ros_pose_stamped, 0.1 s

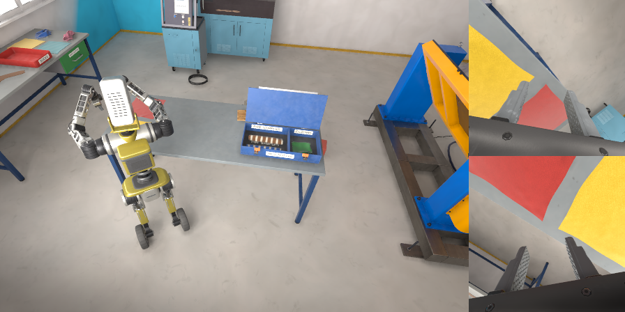R 615 -50 200, 36 16 -92, -93 -5 -37, 52. L 605 123 200, 38 -12 -92, 93 5 38, 52. Base. Camera -1260 -11 1386, 60 -33 -73, -46 -89 2
right_pose: {position: {x: 0.6145, y: -0.0496, z: 0.2005}, orientation: {x: -0.721, y: 0.663, z: -0.080, w: 0.186}}
right_gripper: {position: 0.0517}
left_pose: {position: {x: 0.6049, y: 0.1226, z: 0.2004}, orientation: {x: 0.682, y: 0.702, z: 0.092, w: 0.180}}
left_gripper: {position: 0.0518}
base: {forward: 0.0000, left: 0.0000, turn_left: 0.000}

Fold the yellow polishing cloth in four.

right_pose: {position: {x: 0.6139, y: -0.0512, z: 0.2005}, orientation: {x: -0.724, y: 0.660, z: -0.078, w: 0.182}}
left_pose: {position: {x: 0.6015, y: 0.1239, z: 0.2005}, orientation: {x: 0.694, y: 0.692, z: 0.093, w: 0.177}}
base: {forward: 0.0003, left: 0.0000, turn_left: -0.001}
